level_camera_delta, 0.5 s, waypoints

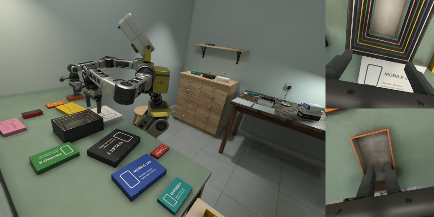R -633 495 1169, 0 100 0, -78 0 63, 18. L -350 409 809, 0 100 0, -78 0 62, 100. Base. Camera 526, 5 41 91, 99 -11 0

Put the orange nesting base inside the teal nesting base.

R500504500500500500517 L500500500 B500500500
